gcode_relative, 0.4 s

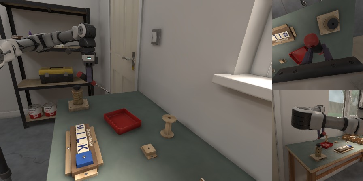R 598 40 973, -3 -6 -100, 2 100 -7, 32. Base. Camera 527 -677 1170, 40 85 -34, 91 -41 5

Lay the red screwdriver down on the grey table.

G91 G1 X56.0 Y61.9 Z-64.8 A1.1 B-21.2 C-8.2 S0.0
